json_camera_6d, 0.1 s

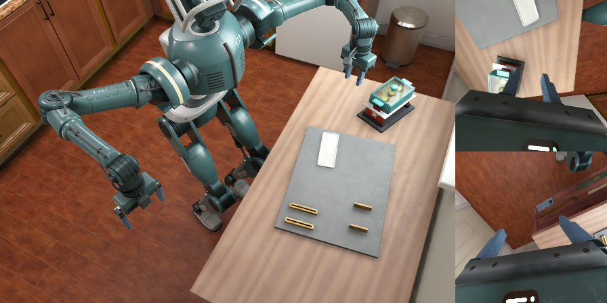R -238 170 1144, 8 60 79, 70 -60 39, 110. L 448 -261 1419, 8 61 79, -61 -59 53, 41. Base. Camera 1221, -8 -60 -79
{"right": {"position": [-0.238, 0.170, 1.144], "rotation": [-0.712, -0.523, 0.469, 0.698, -0.601, 0.389], "gripper": 0.110}, "left": {"position": [0.448, -0.261, 1.419], "rotation": [-0.788, 0.524, -0.323, -0.610, -0.593, 0.525], "gripper": 0.041}, "base": [0.000, 0.000, 0.000]}

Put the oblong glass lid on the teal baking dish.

{"done": true}
